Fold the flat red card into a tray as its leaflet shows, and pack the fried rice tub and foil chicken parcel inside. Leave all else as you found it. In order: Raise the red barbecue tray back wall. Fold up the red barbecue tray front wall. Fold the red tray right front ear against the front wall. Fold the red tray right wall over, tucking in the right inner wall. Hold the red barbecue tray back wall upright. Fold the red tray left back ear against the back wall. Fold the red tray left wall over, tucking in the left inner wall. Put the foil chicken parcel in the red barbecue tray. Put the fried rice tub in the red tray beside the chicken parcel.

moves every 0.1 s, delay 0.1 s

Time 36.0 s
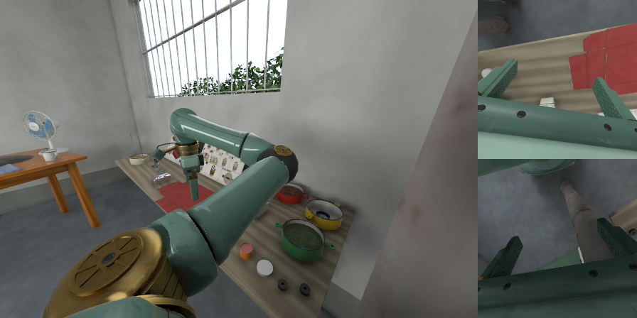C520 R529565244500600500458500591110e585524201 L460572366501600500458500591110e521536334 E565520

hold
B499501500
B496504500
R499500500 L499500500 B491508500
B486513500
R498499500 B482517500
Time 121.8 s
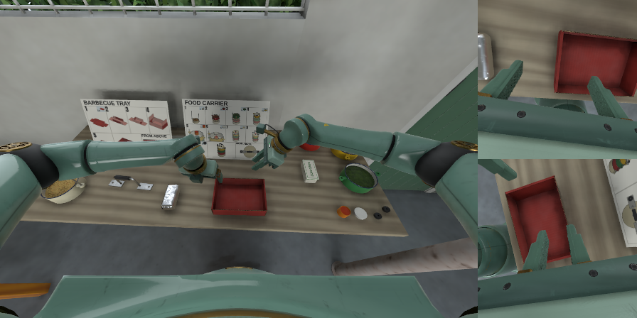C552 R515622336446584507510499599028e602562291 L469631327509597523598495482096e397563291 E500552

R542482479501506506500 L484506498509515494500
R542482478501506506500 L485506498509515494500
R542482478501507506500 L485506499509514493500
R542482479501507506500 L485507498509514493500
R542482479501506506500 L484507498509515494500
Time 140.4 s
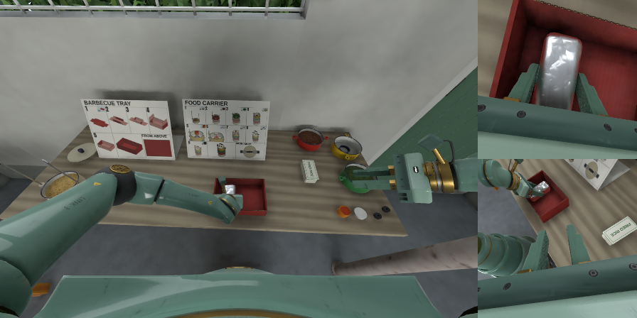C552 R578596305431564534544499590028e637533223 L490665325501582557600500499054e427582293 E500552

L500499500
hold
hold
L500499500500500500514
hold
hold
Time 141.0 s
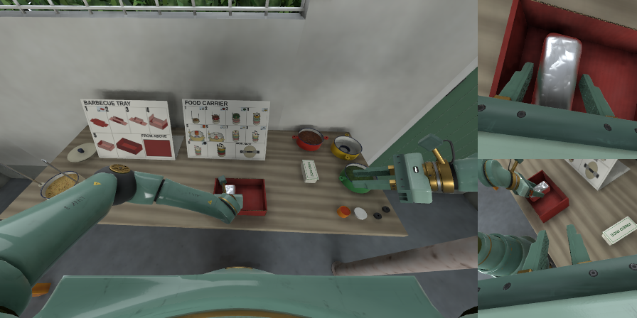C552 R578596305431564534544499590028e637533223 L490665326501582557600500499068e427582293 E500552

hold
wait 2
R499511506500500500540 L500488499
R499525513500500500540 L500475499
R498537519500500500540 L498464501
R498543522500500500540 L494458500
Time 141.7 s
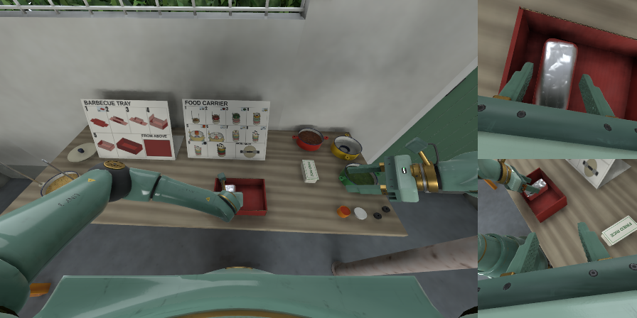C552 R577603309431564534544500590068e638536228 L490658325501582557600500499068e425580295 E500552

R498546524 L481463497502502500500
R498547524 L468473493503504500500
R498546524 L459482491503505500500
R499546525 L455488491504505500500
R500545526500501499500 L454492491504505500500
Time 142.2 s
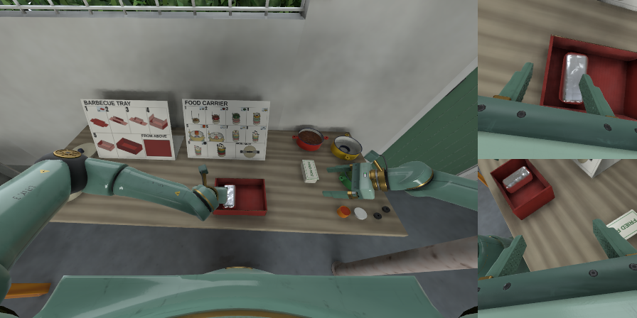C552 R576628322430563533543500590098e635551246 L475642322505580560600499492068e408571294 E500552

R502542527499502499500 L454492490504506500500
R503528521498508498500 L454492490503506500500
R503514514497515497500 L454491490503505499500
R504506509497518497500 L455492489504505499500
R505504509497519497500 L455492489504505500500e460484454
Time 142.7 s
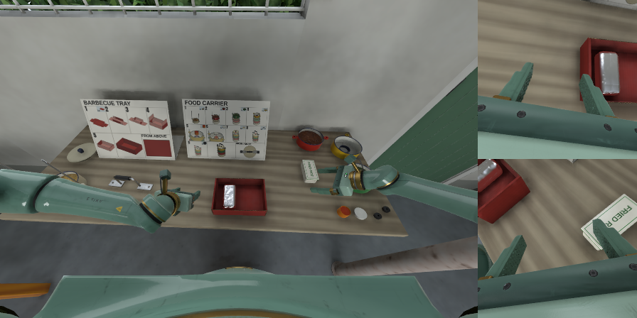C552 R577644334437566540556503583098e629564256 L450638317512575565598499482068e383561280 E500552

R505504510497520497500 L455492490503505500500e462485446
R504503511497519498500 L457492491503505499500e469484445
R504502510497516498500 L465493493503504500500
R504502509497515499500 L474495495502503500500
R504502510497515499500e486470537 L483497497501502500500
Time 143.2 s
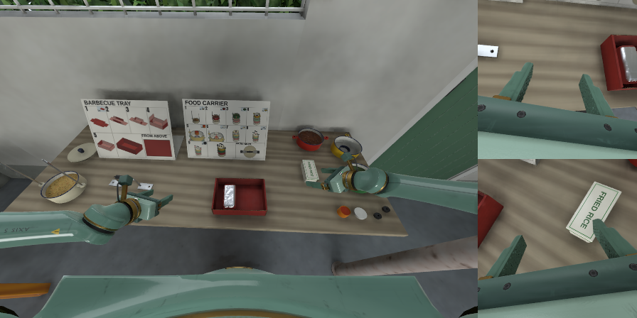C551 R579646339456571554580504560098e628557263 L429634313518571568596500473068e366552255 E500552

R507503511497517498500e482473537 L491498498
R509503511496518497500e481480532
R508504510496519497500e483487524
R507504510496519497500e485494519
R506504510495519497500e485496518
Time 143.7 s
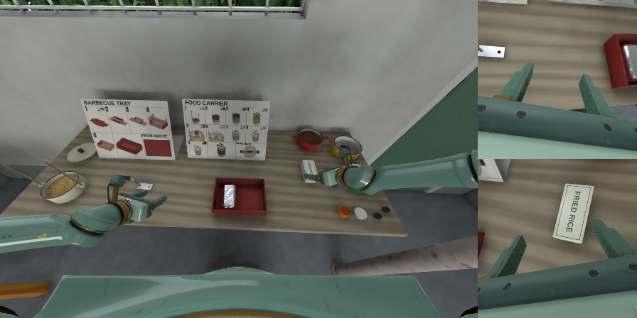C552 R582647345477576561595504531098e620545279 L426633312519571568596500472068e363550249 E500552

R505505510495519497500e484499518
R504504510496518497500e485501515
R504503510496517498500e487503512
R503503508497515499500e490505508
R502503505498511499500e493505506
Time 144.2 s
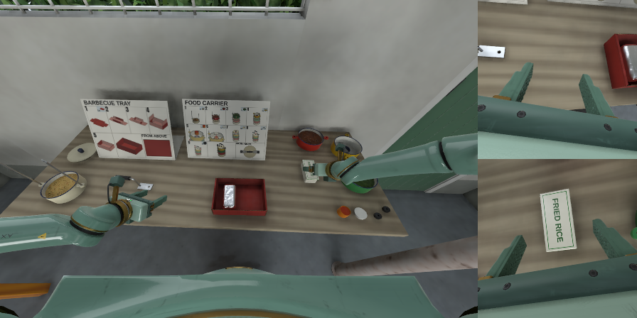C552 R585649351501581559600501497098e613545287 L426633312519571568596500472068e363550249 E500552

Re496502503
hold
R500499500500500500500
hold
hold
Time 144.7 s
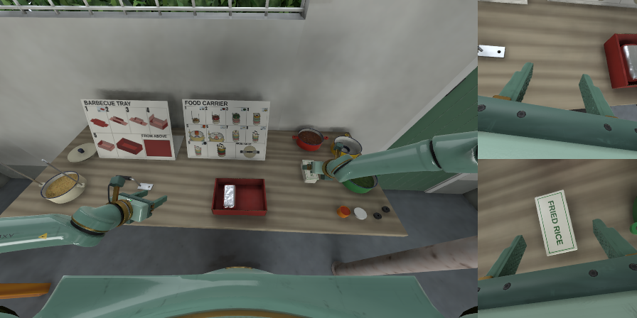C552 R586650352505582557600500490098e610546289 L426634312519571568596500472068e364550249 E500552

R499507503500499500486e500509499
R499515506500498500500e498519499
R498522508500497500500e496526498
R498526511500497500500e493530498
R499528512500498500500e489532499
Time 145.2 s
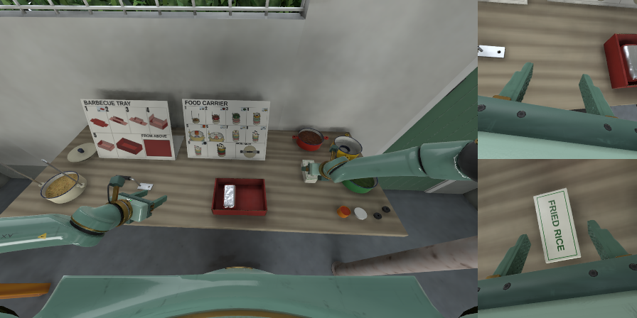C552 R585657355504582557600500494084e609553288 L426633312519571568596500472068e363550249 E500552

R499527512500499500486e487530499 L500500500
R500520509
R500513505
R500506503
hold
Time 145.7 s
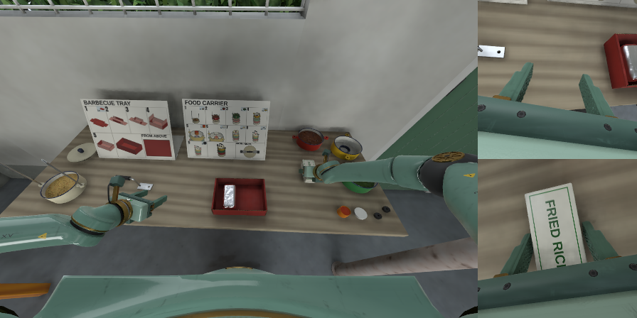C552 R585668360503582557600500495070e603566289 L426633312519571568596500472068e363550249 E500552

hold
hold
R499499499501500500497
hold
R500500500500500500497
R501500500
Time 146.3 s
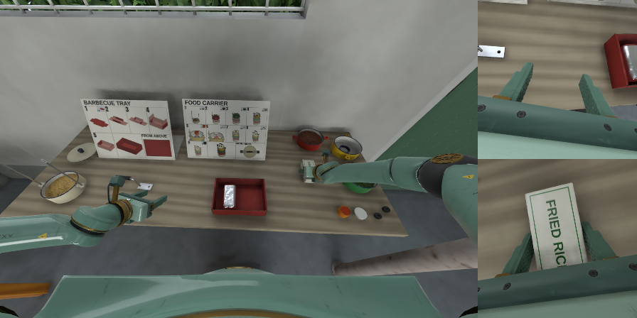C552 R585668360503582558600500495067e603567288 L426633312519571568596500472068e363550249 E500552

R500500500500500500497
hold
R500499499500500500497
hold
R500499500500500500497
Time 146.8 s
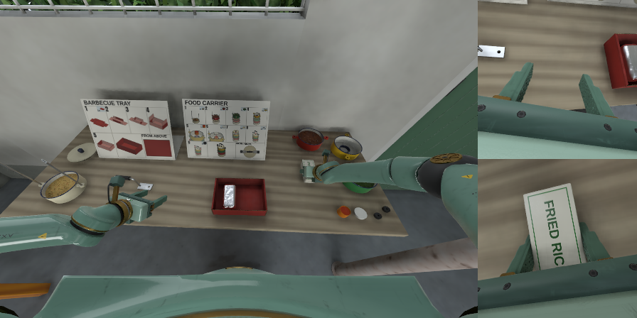C552 R585668360503582557600500495058e603567288 L426633312519571568596500472068e363550249 E500552

hold
R500500500
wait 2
R500490500
R500478500e513486496
R501464500e519476494
R500454499e522471492
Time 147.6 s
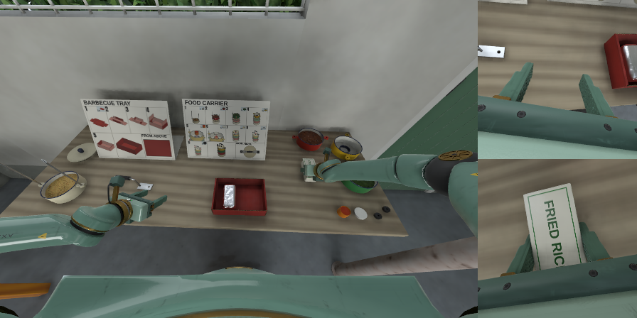C552 R585664360503582557600500495058e605564288 L426633312519571568596500472068e363550249 E500552

R495452498e521472491
R487457495e516477492
R473472488
R461487483500499500500
R455497480
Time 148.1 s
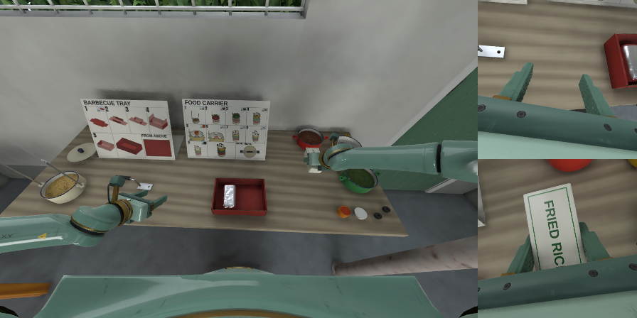C552 R579643357503582558600500495058e614551284 L426633312519571568596500472068e363550249 E500552

R454499480
R455500480500499500500
R455499480
R455499479
R454499479
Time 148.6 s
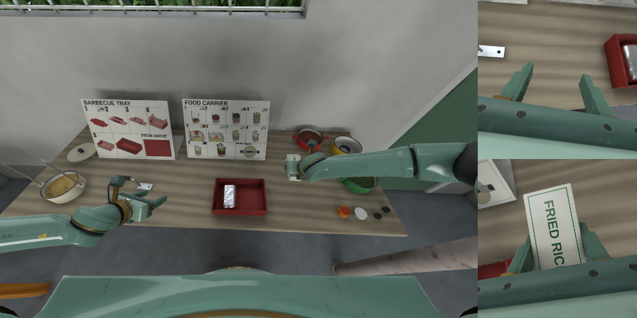C552 R555642347502582558600500496058e607556289 L426633312519571568596500472068e363550249 E500552

R454499479500499500500e473509515
R455499479
R455499480500499500500
R455500479
R455499479500499500500
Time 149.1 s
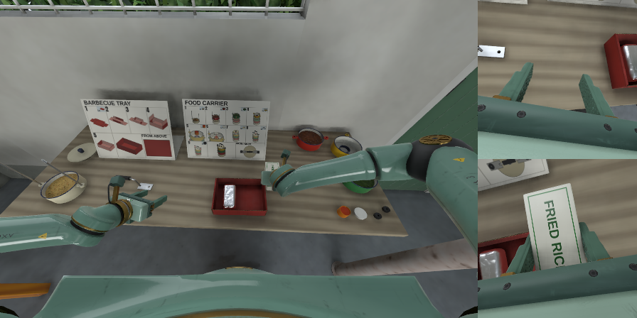C552 R530642335502582558600500497058e593562296 L426633312519571568596500472068e364550249 E500552

R458500480
R468506485
R480511490
R491508496500499501500
hold
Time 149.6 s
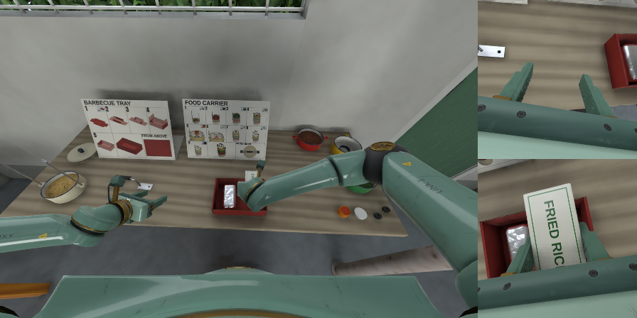C552 R511644327502582557600500498058e577570299 L426633312519571568596500472068e364550249 E500552

hold
hold
R499506499
R498515498
R498522498
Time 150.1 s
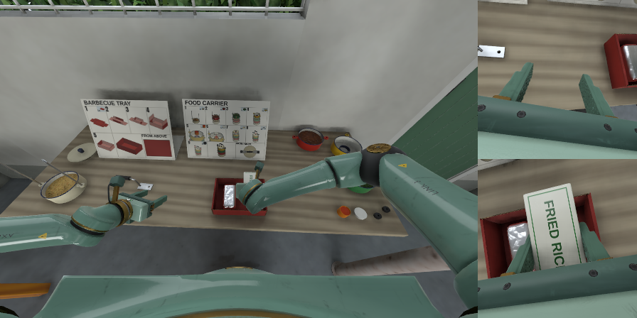C552 R510646326500582557600500499058e576571299 L426633312519571568596500472068e364550249 E500552

R498526499e490512496
R500529499e489513495
R501527499
R501521498500500500500
R500513499
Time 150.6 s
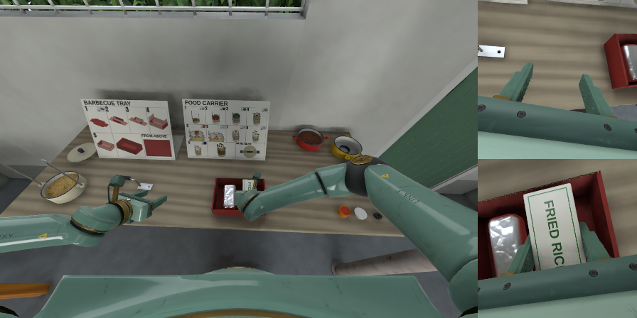C552 R509661326501582557600500499058e571578296 L426633312519571568596500472068e364550249 E500552

R500506499
hold
hold
R500499500
hold
R500501500
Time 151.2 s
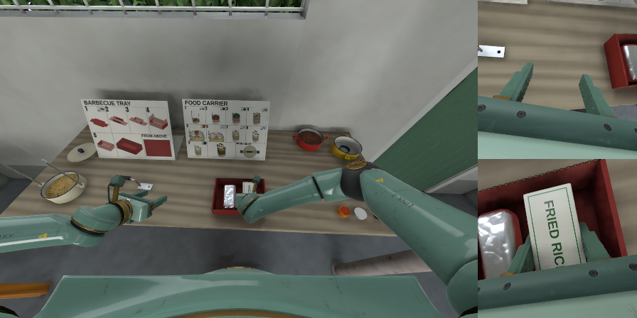C552 R510665326501582557600500499058e570580295 L426633312519571568596500472068e364550249 E500552

R500503499
R500504499
R500504500
R500504500
R500504499
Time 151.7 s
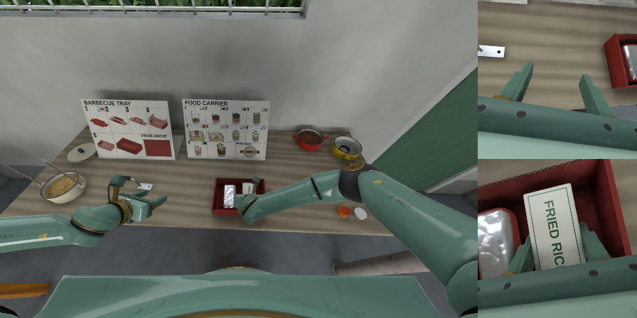C552 R509667326501582557600500499058e569581294 L426633312519571568596500472068e364550249 E500552

R500504499
R500499499
hold
hold
hold
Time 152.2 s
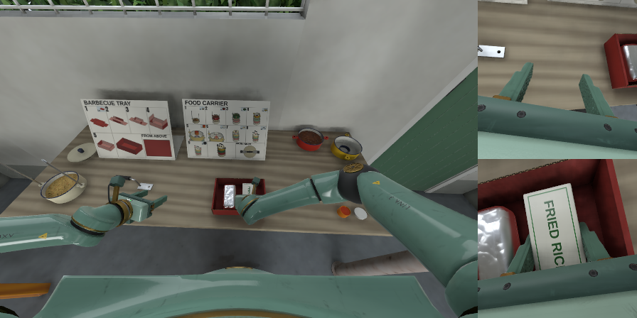C552 R509668326501582557600500499058e569582294 L426633312519571568596500472068e364550249 E500552

hold
hold
R500500500500500500514
hold
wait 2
R501487500
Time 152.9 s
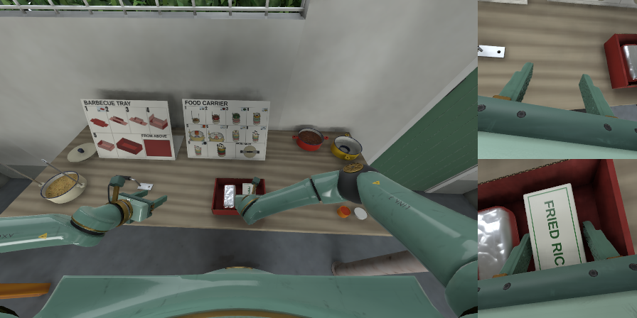C552 R509668326501582557600500499072e569582294 L426633312519571568596500472068e364550249 E500552

R501473500
R502462499
R505456497
R516460492
R527466487
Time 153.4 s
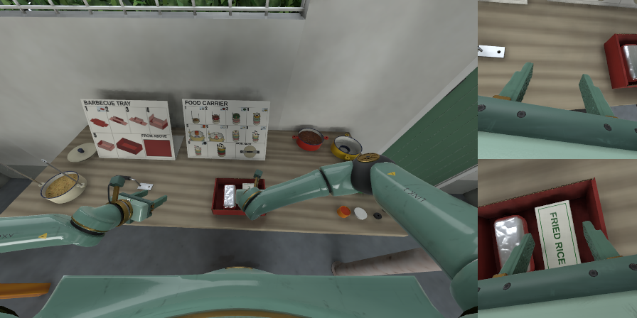C552 R511653325500582557600500499072e575575297 L426633312519571568596500472068e364550249 E500552

R534471482e535481497
R538475480
R539478480
R538479481
R533482483
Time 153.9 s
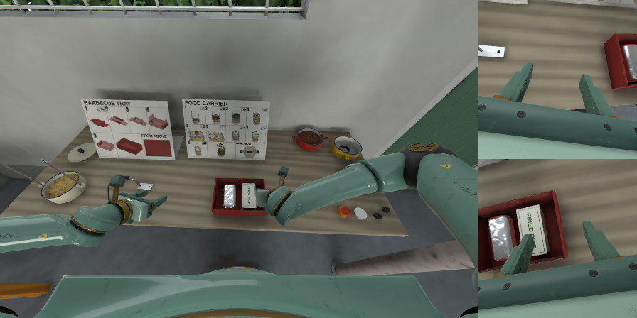C552 R528637316500582557600501499072e595565294 L426633312519571568596500472068e364550249 E500552

R525486487
R514492493
hold
hold
hold
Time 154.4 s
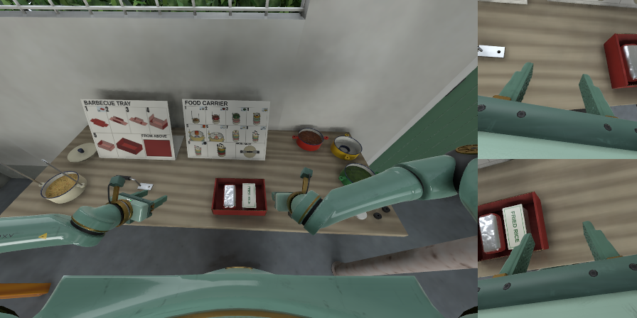C552 R539631310500582557600500499072e606561288 L426633312519571568596500472068e364550249 E500552

hold
hold
hold
hold
hold
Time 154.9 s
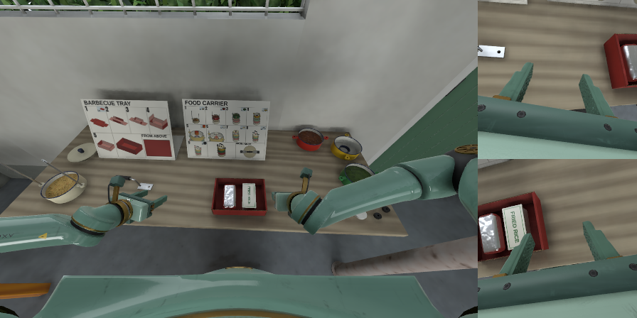C552 R539631310501582557600500499072e606561289 L426633312519571568596500472068e364550249 E500552

hold
hold
hold
hold
hold
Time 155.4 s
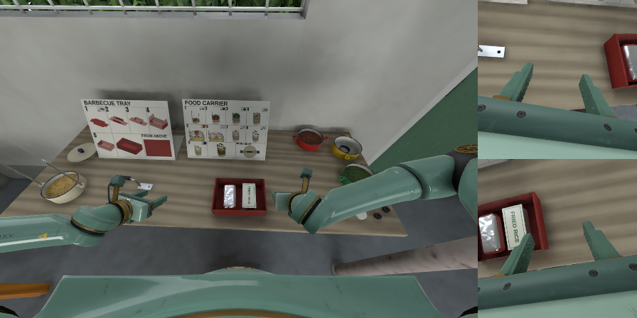C552 R539631310501582557600500499072e606561289 L426633312519571568596500472068e364550249 E500552

done
